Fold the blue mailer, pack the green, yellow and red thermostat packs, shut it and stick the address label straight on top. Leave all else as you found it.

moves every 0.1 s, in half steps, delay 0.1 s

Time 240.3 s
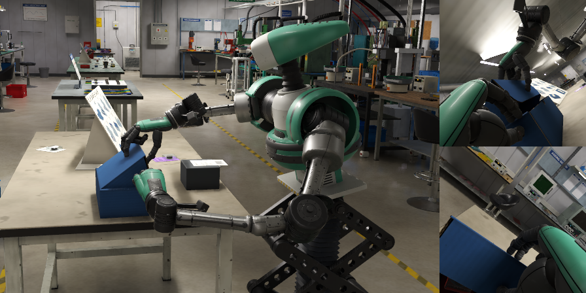C512 R444590631461591489412459476048t515515624i524577625m506577625r490540566l479539560e475572726 L456604600469548582515588455010t515466625i523442625m508440625r490460566l478461560e553607555

R512524504503500493500 L509446467i501500500m497512494
R507508503507502475500t500505500 L517428437i501497501m500492504
R503504500509502464500t500505500 L523434425493494497500m500487506e519472472
R503504500510500461500t500505500 L523442432484484491500m501487506e537468466
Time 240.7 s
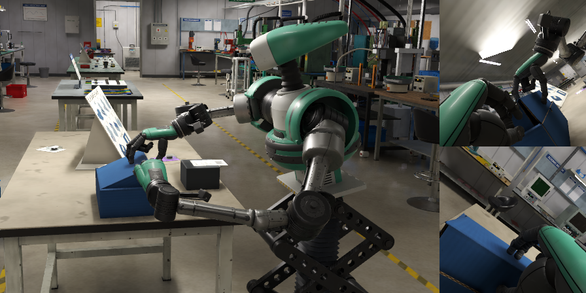C512 R447594632463592490411462476047t516516624i524577625m507579626r490540566l479539560e475574727 L458595593470550582517587453002t515466625i524443625m506454619r490460566l478461560e554603551

R504510499510498461500t500503500m500497500 L520454452478478489500i500499500
R503514500511500463500t500499500 L518464470475476488500
R503520500508500470500t499497500i500501500m500496499 L515476482476474487500m500499501
R503522500505500479500 L511482488478472486500
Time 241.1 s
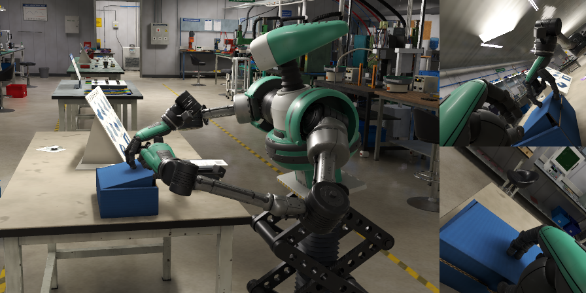C512 R448596632489599497404489475043t516520624i524576625m507579626r490540566l479539560e475573723 L462586582463563569530578445009t515466625i524441625m507441625r490460566l478461560e563595544

R503524500504500488500t500498500m499497499 L509484491477474484500
R503522500501500494500 L509486496477474484500
R501518502t500499500m499500500 L508490497479474483500
Rm500502500e501498504 L506492498479474481500
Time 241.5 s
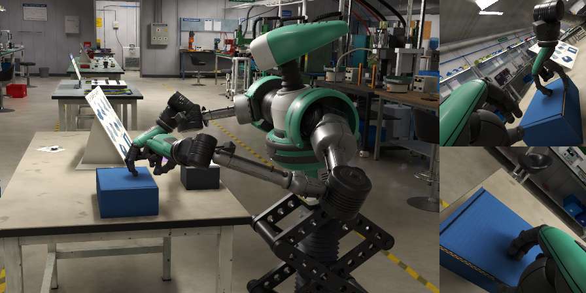C512 R449601632500600500403500474045t515517624i524578625m506575625r490540566l479539560e475575722 L464583579460577549549564440010t515466625i524441625m507441626r490460566l478461560e573583537

L504492499481474479500
Rm501501501 L506494501482474478500
L506496501482474478500
L504496502483474480500
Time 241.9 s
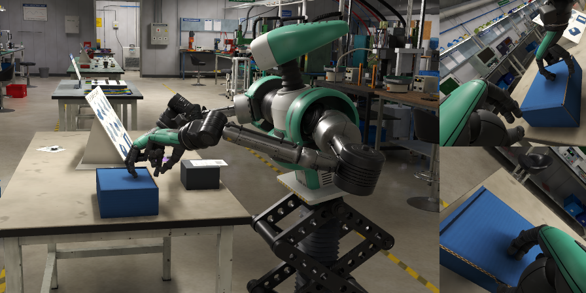C512 R449601632499600500403499474046t515517624i524578625m506577625r490540566l479539560e475574723 L465582578465589530568546443010t515466625i524441625m507441626r490460566l478461560e577569534

Ri500499500 L502496503485474479500
Ri500499501m500501500 L502496503487474478500
L501498502491480484500
L500500500497492492500
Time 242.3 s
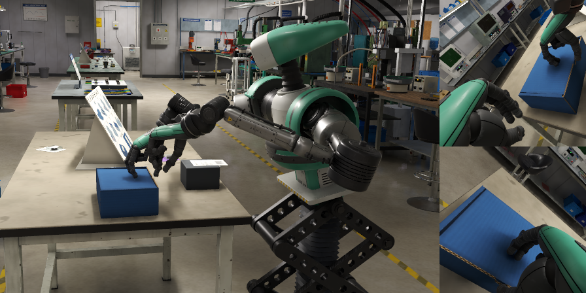C512 R449601632499600500403499474046t515517624i524578625m506577625r490540566l479539560e475574722 L466581578475596514584528453010t515466625i524441625m507441626r490460566l478461560e574568534

Ri500499500 L500500500
hold
hold
Lt500502500i500497501m500500499
Lt499513502i499485503m499509491
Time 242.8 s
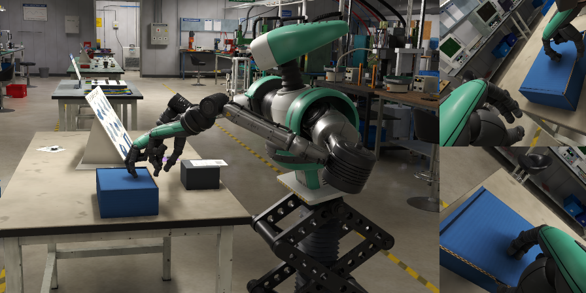C512 R449601632499600499403499474046t515517624i524577626m506578625r490540566l479539560e475574723 L467581578478597512586525456010t515466625i524441625m507441626r490460566l478461560e572569534

Lt499525503i497470503m499518473
Lt500538499i496467500m499514460
Lt501531497i493473496m501506465
Lt501522496i495482495m501498476
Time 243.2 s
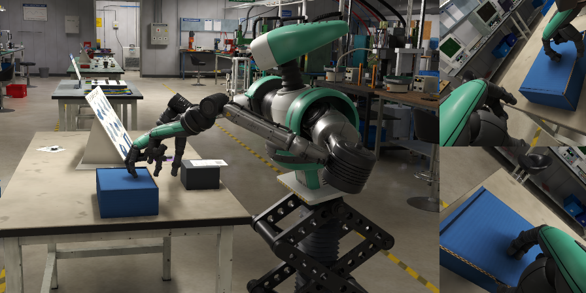C512 R449601632499600499403499474046t515517624i524577626m506578625r490540566l479539560e475574723 L467581578478597512586525456048t515496627i521408628m505458590r490460566l478461560e572569534

Ri500499499 Li496490497
Lt500505499i498496499
Li499499500m500500499
R503498500 Lt499498501i499508502
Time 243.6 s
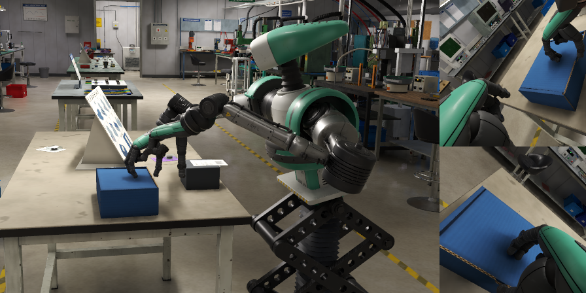C512 R449601632499600499403499474046t515517624i524577625m506578625r490540566l479539560e475574723 L467581578478597512586525456071t515512623i516395624m506456574r490460566l478461560e572569534

R503472500 Lt500492501i500511501
R501444504m500499501 L499500506500498500500t500488501i500511501
R496426525500492500500i500501500m500499500 L495498528503492508500t500487501i500511500
R491426550500486500500i500501501 L492500555506486515500i500512500
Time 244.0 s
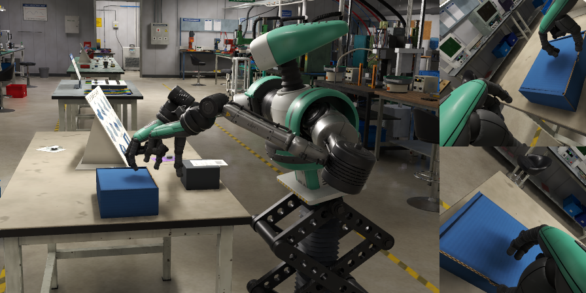C512 R449594633500600500404500474046t515517624i524576625m506578625r490540566l479539560e474572722 L466581579478597512587525457057t515504624i515407625m506456574r490460566l478461560e572569534

R487442580500480500500 L487500580507480520500i500512500
R487460597500476500500e523486599 L484500592509478523500t500497498i500511500
R487474604499476498500 L475500596510476525500t500493499i500512500
R490478605499478498500 L467500592508476526500t500490500i500512500
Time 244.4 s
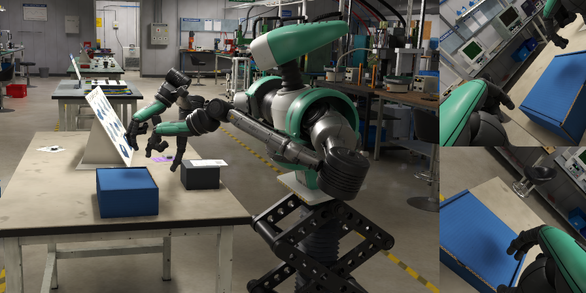C512 R447583650499600500409499459046t515517624i524577626m506577625r490540566l479539560e477568736 L463581595462592513587540471041t515495625i515422626m506456574r490460566l478461560e569573535

R496482606502480499500 L455498593507476527500t500489500i500506500
R500484608502480499500 L453498597505474528500t500489500i500505500
R503486608500482500500 L463500604503474529500t500490500
R507488607500484500500 L480500607501474529500i500501500e411572592
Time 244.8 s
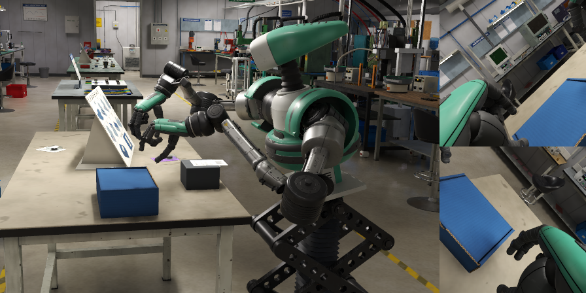C512 R446580672500600500416500446046t515517624i524577626m506577625r490540566l479539560e487567757 L453581615444582509581557489023t515482625i515431626m506456574r490460566l478461560e550590544

R511490607500486500500 L501500602501474529500t500497500i500506499m500500499r500500499l501500499e428560592
R513490606500486500500 L515498595501474529500i500501500m500501500r500500501l501500500e442552592
R516494606502488499500 L513500591500476527500t500499500i500501500m500500501r500500501e447544598
R516494603502490499500 L500500590497476527500t500493499i500504499m500500499r500500499l500500499e446532601
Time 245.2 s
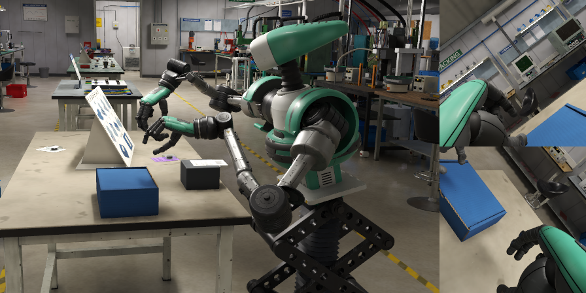C512 R448578694499600500422499437046t515517624i524577626m506577625r490540566l479539560e506563775 L453580636428569498569572503017t515477625i516434625m506457574r490460566l479461559e534604564

R517496593499492498500 L491502585496478525500t500497500i500499500m500499500r500500499l500499500e452518595
R515498577499494498500 L489500571496482522500t500498500r500501500
R511498546 L493498539496488512500m500500501r500500501l500500501
L498500511i499499500
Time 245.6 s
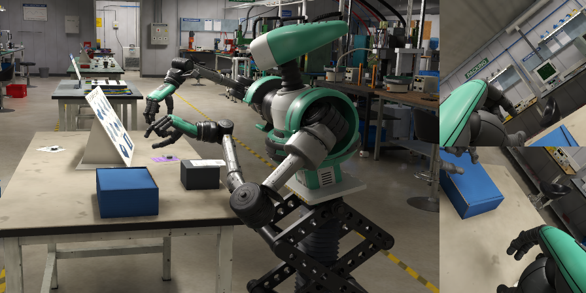C512 R451577713500600500425500433046t515517624i524577626m506577625r490540566l479539560e527553785 L451580652419556485555583511014t515474624i516434625m506456574r490460566l479460559e524608584

L499500498500500500500
R499500498
hold
B495499500
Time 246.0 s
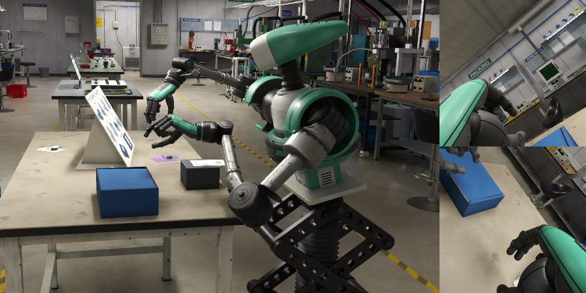C512 R452577713500600500426500433046t515517624i524577626m506577625r490540566l479539560e529551785 L451580652419556484555583511014t515474624i515433625m506456574r490460566l478461560e523608586

B485498500
B474496500
R510494503500500503500 B464495500
B455494500
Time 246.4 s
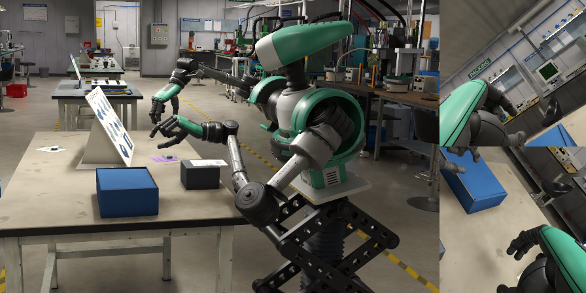C512 R458577716501600500425501433046t515517624i524577626m506577625r490540566l479539560e534552787 L457580655419556485555583511014t515474624i515433625m506456574r490460566l478461560e528608588

B447493500
B441491500
B436491500
B433490500
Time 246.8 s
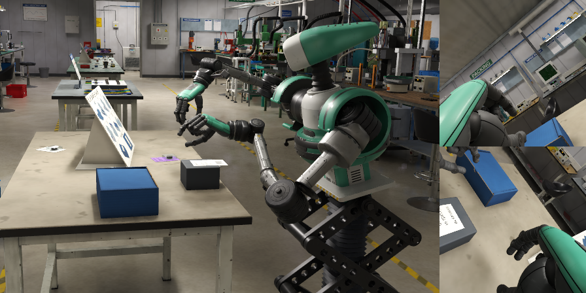C512 R480577725500600500426500433046t515517624i524577626m506577625r490540566l479539560e554551795 L479580663419556485555583511014t515474624i515433625m506456574r490460566l478461560e548608596

B431490500
R502500499 B431490500
B433491500
B437491500
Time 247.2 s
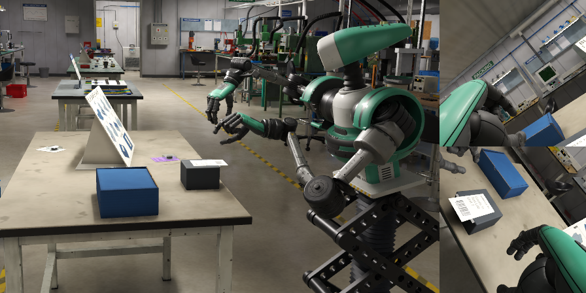C512 R507577736500600500426500433046t515517624i524577626m506577625r490540566l479539560e581551806 L507580675419556484555583511014t515474624i515433625m506456574r490460566l478461560e575608607

B442492500
B448493500
B456494500
B465495500
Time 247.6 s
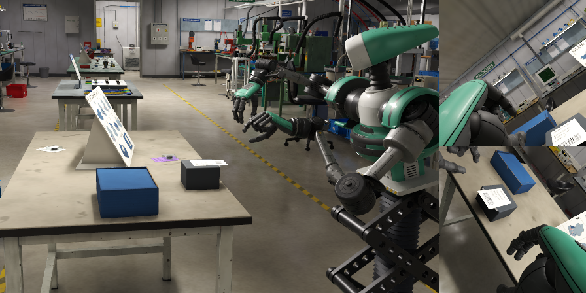C512 R530577745500600500425499433046t515517624i524577626m506577625r490540566l479539560e604551815 L529580684419556484555583511014t515474624i515433625m506456574r490460566l478461560e599608616

B476496500
B487498500
hold
hold
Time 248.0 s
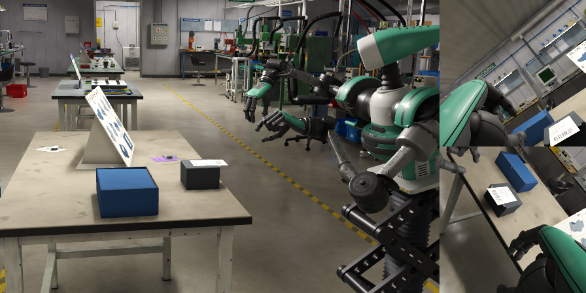C512 R538577748499600500425499433046t515517624i524577626m506577625r490540566l479539560e615551820 L538580687419556484555583511014t515474624i515433625m506456574r490460566l478461560e609608620

hold
hold
hold
hold
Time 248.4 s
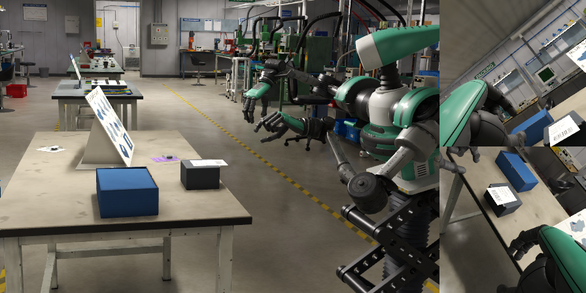C512 R537577748500600500426500433046t515517624i524577626m506577625r490540566l479539560e615551820 L537580687419556484555583511014t515474624i515433625m506456574r490460566l478461560e609608620

hold
hold
L490518514499498506500
L480538527498496511500
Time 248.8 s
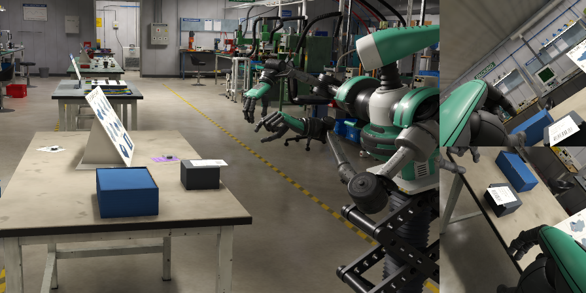C512 R537577748500600500426500433046t515517624i524577626m506577625r490540566l479539560e615551820 L537580687418556484555583511014t515474624i515433625m506456574r490460566l478461560e609608620

L469556532496496512500
L458564527496496512500e498506521
L449568514497496510500e498502514
L447564501e499500508
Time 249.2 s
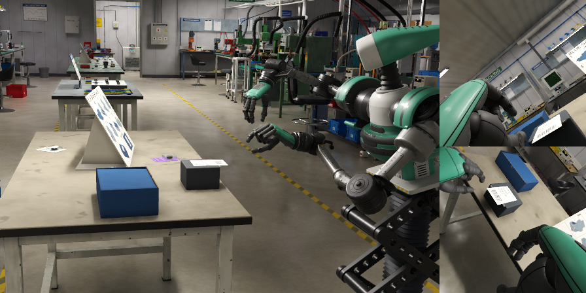C512 R537577748500600500425500433046t515517624i524577626m506577625r490540566l479539560e615551820 L529592693415548480547588511014t515474624i515433625m506456574r490460566l478461560e609610625

L451556493501500502500e500500503
L459542490
L475522493
hold
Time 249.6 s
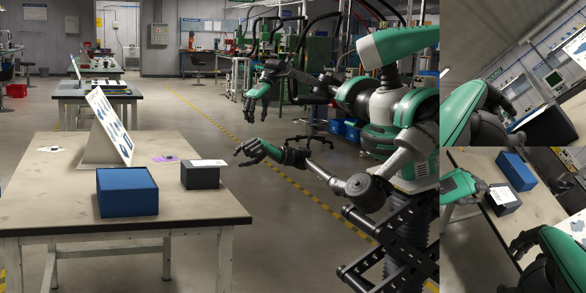C512 R537577748500600500426500433046t515517624i524577626m506577625r490540566l479539560e615551820 L519603692414547480545588511014t515474624i515433625m506456574r490460566l478461560e609610626

hold
hold
L485502496
L471504493
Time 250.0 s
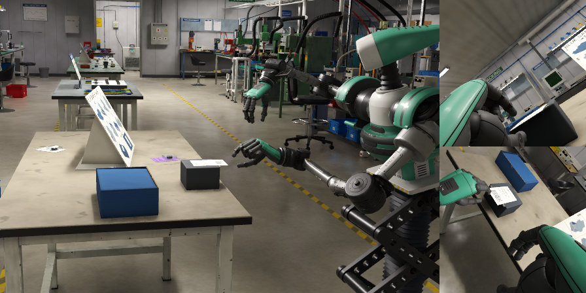C512 R537577748500600500426500433046t515517624i524577626m506577625r490540566l479539560e615551820 L519603691414547480546588511014t515474624i515433625m506456574r490460566l478461560e609610626

L463502492
L464500491
L467498491
L471498493
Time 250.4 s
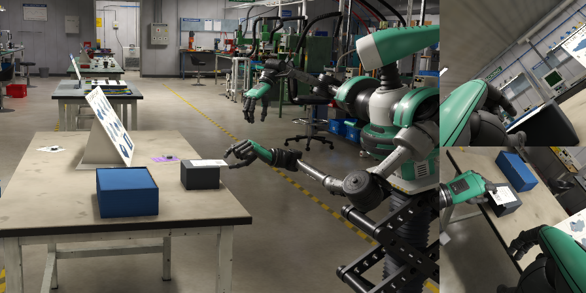C512 R537577748500600500425500433046t515517624i524577626m506577625r490540566l479539560e615551820 L511604690414547480546588511014t515474624i515433625m506456574r490460566l478461560e607609627

L477500494
L481500494
L489500498
hold
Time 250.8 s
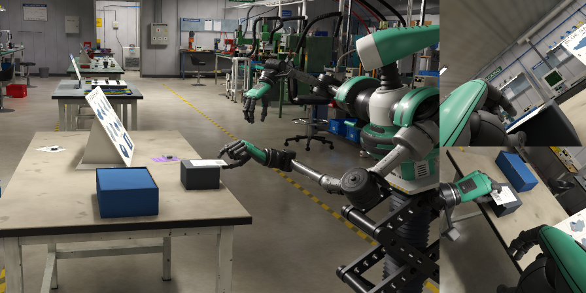C512 R537577748500600500426500433046t515517624i524577626m506577625r490540566l479539560e615551820 L506604688414547480546588511014t515474624i515433625m506456574r490460566l478461560e606608628

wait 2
Lt500494500i500505500
hold
Li501505500
Lt500495500i501505500
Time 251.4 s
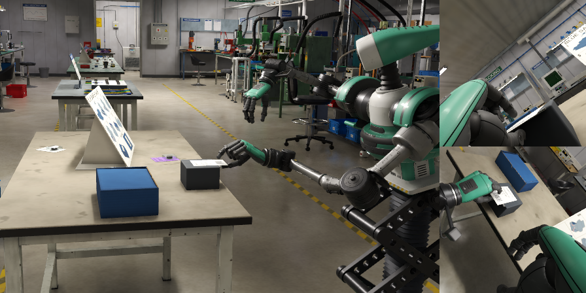C512 R537577748500600500426500433046t515517624i524577626m506577625r490540566l479539560e615551820 L506604689414547480546588511008t515470625i515436626m506456574r490460566l478461560e605607628

Lt500496500i501505500
Lt500495500i500505500
Lt500495500i500505500
Lt499495500i500505500
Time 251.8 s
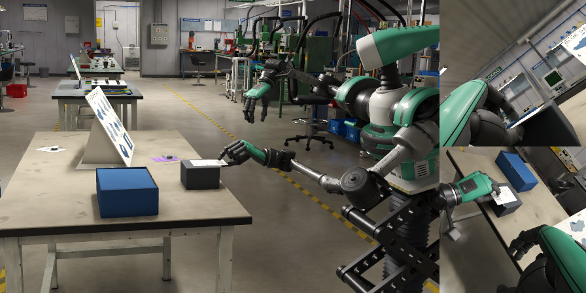C512 R537577748500600500426500433046t515517624i524577626m506577625r490540566l479539560e615551820 L506604689414547480546588511000t515465625i516442626m506456574r490460566l478461560e605607628

Lt500495500i501506500
Lt500497500i501504500
Lt501494498i501507498m500500499r500500499l500500499
L499500498t501489495i502512495m500500497r500500497l501500497
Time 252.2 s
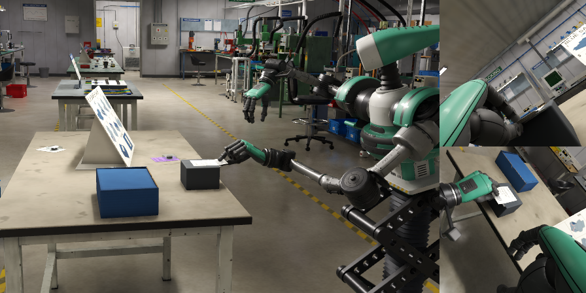C512 R537577748500600500426500433046t515517624i524577626m506577625r490540566l479539560e615551820 L506604689414547480545588511000t515461625i516446626m506456574r490460566l478461560e605607628

Lt501485494i502514494
Li502512495m500500497r500500497l501499497
Lt501484494i502510495m500500497r500500497l501500497
L506500501i502510495m500500497r500500497e498496497
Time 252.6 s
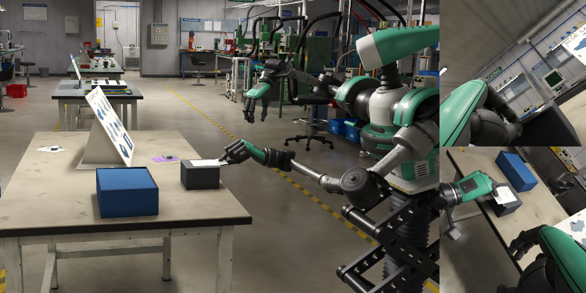C512 R537577748500600500425500433046t515517624i524577626m506577625r490540566l479539560e615551820 L506603689414547480545589511000t515461624i517450625m506456571r490460563l479461557e605607628

L511496502i502510495m500500497r500500497l500500498
L523490506i502510495m500500497r500500497l500500498
L541480510
L558466516t501486495i502510495m500500497r500499498l500499498
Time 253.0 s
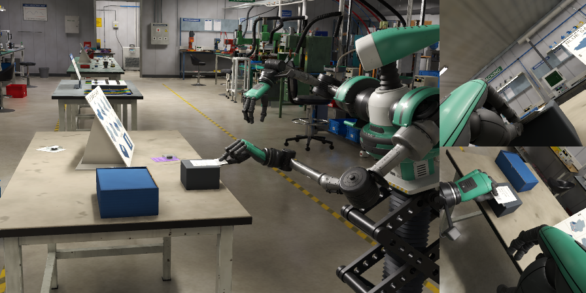C512 R537578748500600500425500433046t515517624i524577626m506577625r490540566l479539560e615551820 L507603689414547480545588511000t515460624i517449625m506456567r490460560l479460554e605607628

L558458513
L556450514e500500497
L559440515i501509495m500499498r499499499l500499499e494496499
L560428516e492494506
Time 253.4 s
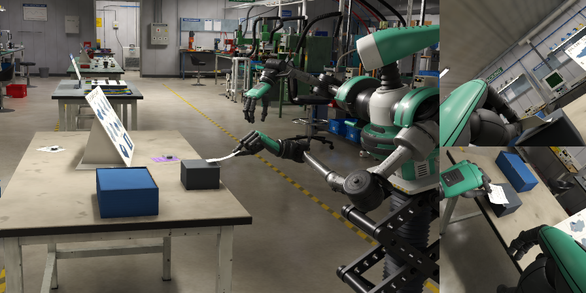C512 R537577748500600500426500433046t515517624i524577626m506577625r490540566l479539560e615551820 L519595692414547480546588511000t515460624i518450625m506456565r490459558l479459552e607608626

L563418517t502486495i501510495r500499499l500499499e490492514
L562420515e488492518
L558434513e489494520
L541458510t503489496i502513495r500499499e493496517
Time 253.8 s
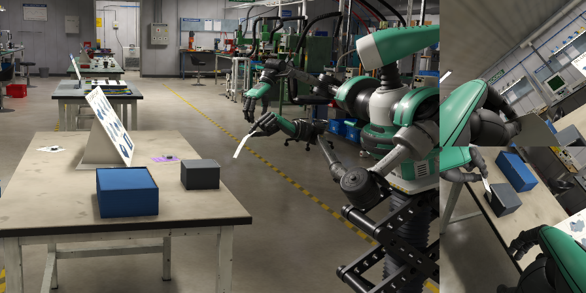C512 R537577748500600500425500433046t515517624i524577626m506577625r490540566l479539560e615551820 L532579695414547480546588511000t514457623i516447625m506455563r490459557l478458551e605607628

L521480505
hold
hold
hold
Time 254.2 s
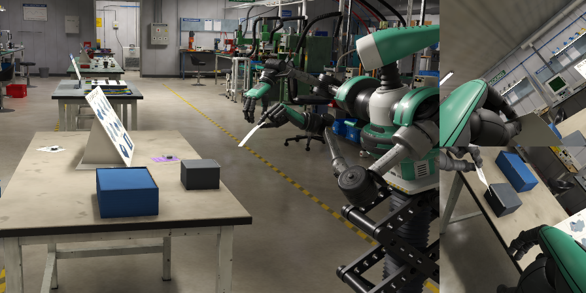C512 R537577748500600500426500433046t515517624i524577626m506577625r490540566l479539560e615551820 L538573696414547480546588511000t514457623i516447625m506455563r490458556l478458551e604607630

L485500469506494501500
L471500437513490501500
L458502412518488502500
L455504405521486505500e517502451
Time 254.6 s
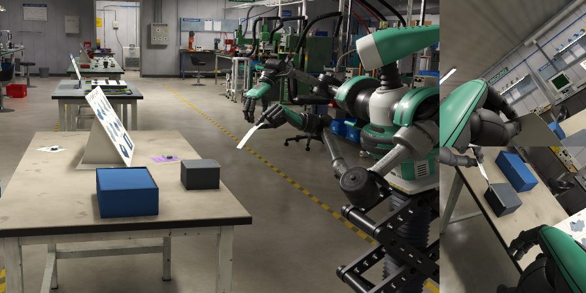C512 R537577748500600500426500433046t515517624i524577626m506577625r490540566l479539560e615551820 L535573690415548479545588516000t514457623i516447625m506455563r490458556l478458551e606607627

L458504409519486506500e515498455
L464502425515488507500e514498464
L479500456509492506500
L493500483
